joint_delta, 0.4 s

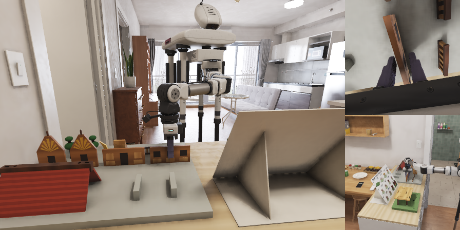R joints 18 84 87 52 -83 -89 35, 725 -469 60, 0 1 -100, -97 26 1, 26. Torso joints 682. Base. Camera 1286 -661 344, -92 33 -23, 34 94 -1

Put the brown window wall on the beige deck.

R500498501498501502501474 B500500500
